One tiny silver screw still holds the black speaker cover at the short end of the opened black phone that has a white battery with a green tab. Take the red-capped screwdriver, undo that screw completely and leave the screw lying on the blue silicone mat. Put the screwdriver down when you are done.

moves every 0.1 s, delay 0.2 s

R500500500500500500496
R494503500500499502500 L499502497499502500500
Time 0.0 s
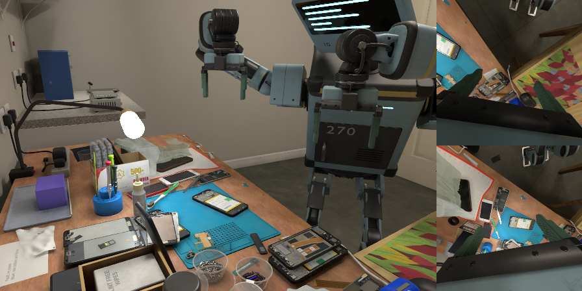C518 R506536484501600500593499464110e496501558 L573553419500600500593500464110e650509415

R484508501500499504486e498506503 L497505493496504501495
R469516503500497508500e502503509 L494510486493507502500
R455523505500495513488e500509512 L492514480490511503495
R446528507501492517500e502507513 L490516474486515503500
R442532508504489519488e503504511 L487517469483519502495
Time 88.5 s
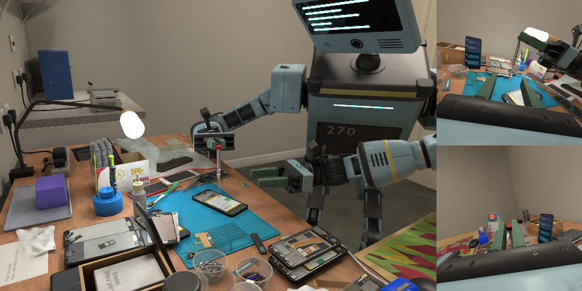C518 R501556425508480402400500492012e497578555 L525576428401500484484500599055e646548412

R484493508499517500500 L529482506e522481491
R485494509500516500500 L521487505
R486494510500516500500 L510493502
R489495507500512500500e505509498
R495498503e503506499
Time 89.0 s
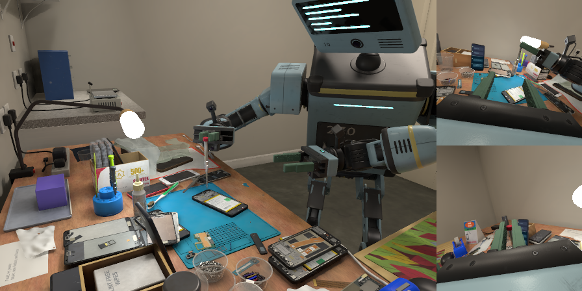C518 R493552430477480405403500524012e500581558 L540568431401500484484500599060e657539407

hold
hold
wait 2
R500500499
R501500498
hold
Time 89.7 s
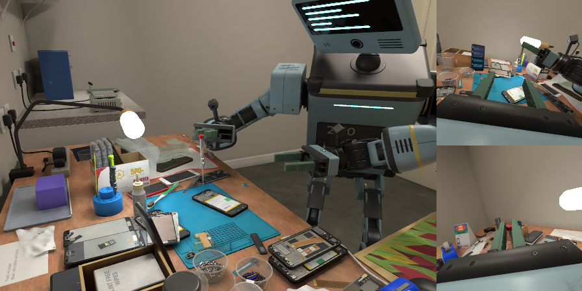C518 R491552432470480407405500531012e501583557 L540568431401500484484500599060e658539406

hold
hold
Re497496501
Re492486502
Re487477503
R500500499e486473502
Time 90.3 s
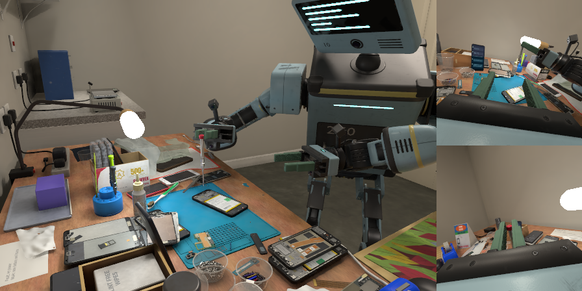C518 R491552431470480407405500531012e501583557 L540568431401500484484500599060e658539406

R501500499e486472501
Re486469500
Re486467499
R501499499e487466496
R501500499e488464494
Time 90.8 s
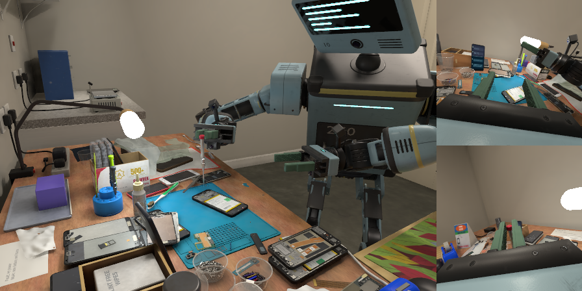C518 R491552431470480407405500531012e493568558 L540568431401500484484500599060e658539406

Re489461493
Re491463492
Re494471492
Re496479495
Re498487496
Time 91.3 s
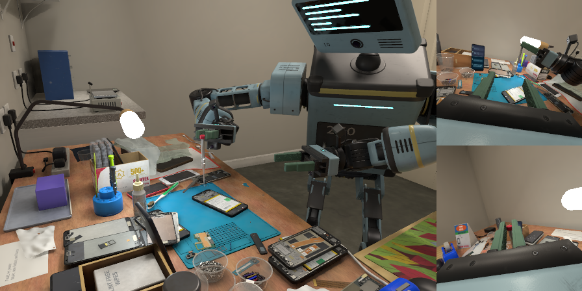C518 R491552431470480407405500531012e487549556 L540568431401500484484500599060e658539406

hold
hold
hold
hold
R490502504500507500500
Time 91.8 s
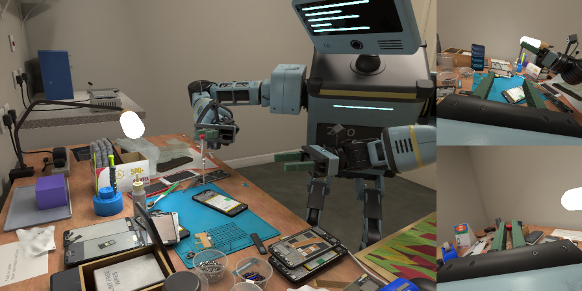C518 R491552431470480407405500531012e486543554 L540568431401500484484500599060e658539406

R479503508500514500500
R475504509499517500500
R475505510499518500500
R475505510500518500500
R476505510500518500500
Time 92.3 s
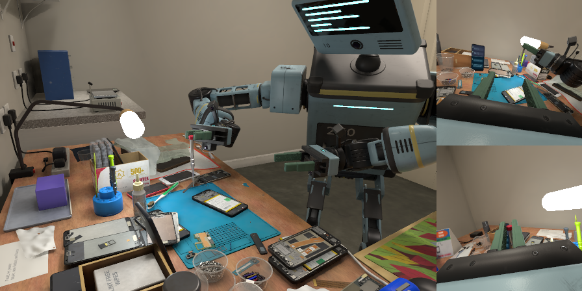C518 R483553435451479415413500550012e487550554 L540568431401500484484500599060e658539406

R476505511500518500500
R475505511500517500500
R476505511500517500500
R477505510500517500500
R477505507500513500500
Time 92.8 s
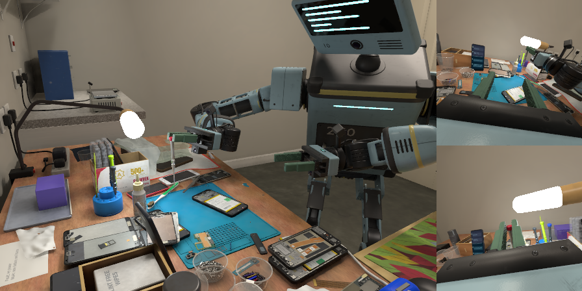C518 R469556440427479435434500575012e489564551 L540568431401500484484500599060e658539406

R477505504500508500500
R478505501500504500500
R480504498
R487503498
R496501500
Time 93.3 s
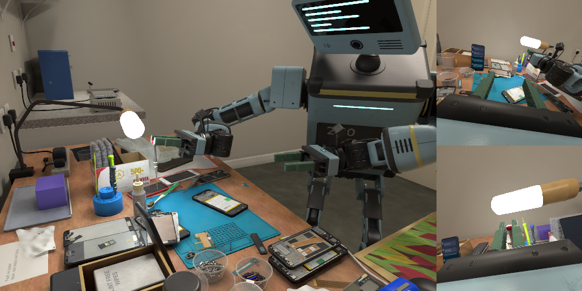C518 R457559443416480449448499585012e491571548 L540568431401500484484500599060e658539406

hold
hold
R490501493
R481502487
R477503486
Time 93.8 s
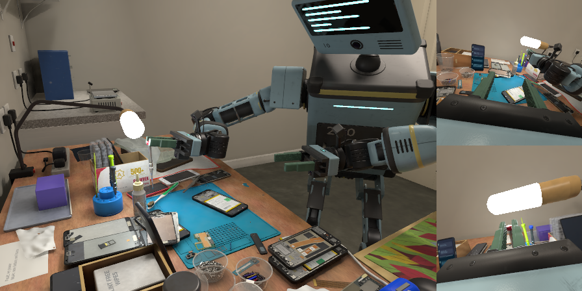C518 R455559442417480449448499585012e491571548 L540568431401500484484500599060e658539406

R476501486500500499500
R478498486
R481498486500500500500
R484498487
R486497488
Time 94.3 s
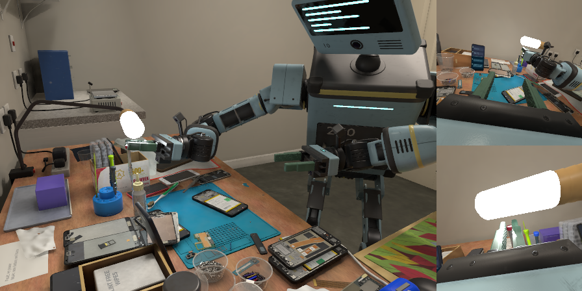C518 R442559434416480449448500585012e491574541 L540568431401500484484500599060e658539406

R487498490
R487500492
R488500495
R488500497
R490500500
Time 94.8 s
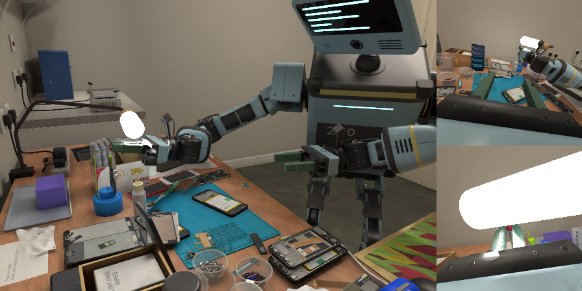C518 R434558429416480449448500585012e492576534 L540568431401500484484500599060e658539406

R493500503
R494500505
R495500505
R497500503
hold
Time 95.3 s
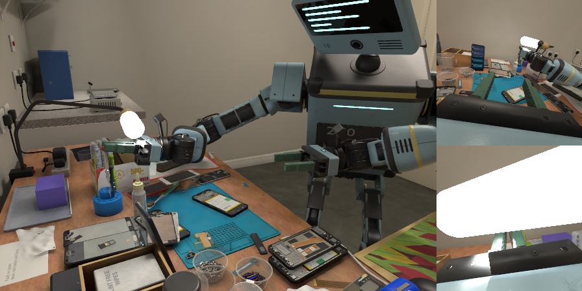C518 R430559430417480449448500585012e491575534 L540568431401500484484500599060e658539406

hold
R501501498
R502501495
hold
hold
R500499500
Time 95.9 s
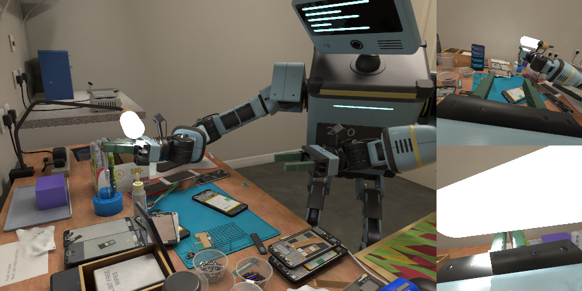C518 R430559429416480449448500585012e491576533 L540568431401500484484500599060e658539406

hold
hold
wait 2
R500500501
hold
hold
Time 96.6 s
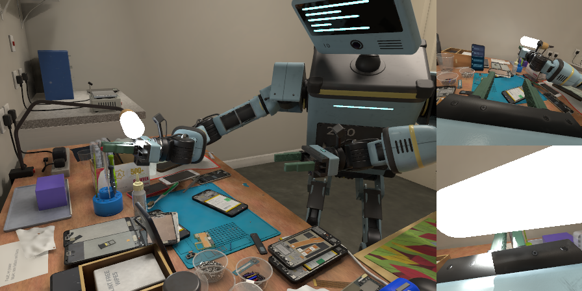C518 R430559429417480449448500585012e491576533 L540568431401500484484500599060e658539406

hold
R500501500
R500503500
R500505500
R500505500
R500506500
R500506500
